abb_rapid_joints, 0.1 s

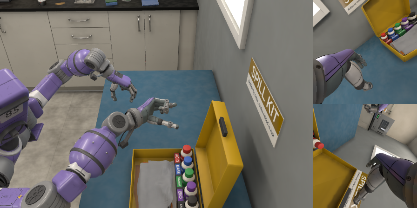R joints 154 25 -93 85 60 -30 -30, 709 42 1155, 98 1 -18, 0 100 1, 71, tips 15 -12 123, 15 103 125, 6 44 74, -10 40 66. L joints 139 76 -67 112 -96 91 -145, 501 335 1002, 0 0 -100, -100 0 0, 56, tips 15 -11 124, 23 -82 126, 6 -83 125, -10 -40 66. Torso joints 245. Base. Camera 645 -763 1838, 0 78 -62, 100 -1 0
T_ROB_R: MoveAbsJ [153.8,25.1,-93.2,85.2,59.9,-29.7,-30.3], vmax, fine, tool0;
T_ROB_R: g_MoveTo 70.9;
T_ROB_R: Set_thumb [14.9,-12.4,122.9];
T_ROB_R: Set_index [15.0,103.1,124.5];
T_ROB_R: Set_middle [6.4,43.8,74.1];
T_ROB_R: Set_ring [-10.0,40.3,65.9];
T_ROB_L: MoveAbsJ [139.1,76.1,-67.1,111.8,-96.0,90.8,-145.5], vmax, fine, tool0;
T_ROB_L: g_MoveTo 56.3;
T_ROB_L: Set_thumb [14.7,-11.2,124.4];
T_ROB_L: Set_index [23.4,-82.3,125.6];
T_ROB_L: Set_middle [6.4,-82.7,125.4];
T_ROB_L: Set_ring [-9.7,-40.1,65.7];
Set_torso [245.1];
Set_base [0.0,0.0,0.0];

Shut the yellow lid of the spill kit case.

T_ROB_R: MoveAbsJ [153.7,25.2,-93.3,84.9,60.2,-29.4,-30.5], vmax, fine, tool0;
T_ROB_R: g_MoveTo 71.0;
T_ROB_R: Set_thumb [15.3,-12.2,123.2];
T_ROB_R: Set_index [14.8,106.1,123.3];
T_ROB_R: Set_middle [6.4,43.8,74.0];
T_ROB_R: Set_ring [-10.0,40.6,66.6];
T_ROB_L: MoveAbsJ [139.0,75.7,-67.2,111.6,-96.2,90.9,-145.3], vmax, fine, tool0;
T_ROB_L: g_MoveTo 56.0;
T_ROB_L: Set_thumb [14.7,-11.0,124.4];
T_ROB_L: Set_index [23.3,-81.8,125.6];
T_ROB_L: Set_middle [6.3,-82.7,125.3];
T_ROB_L: Set_ring [-9.7,-40.0,65.8];
Set_base [2.8,-2.0,0.0];
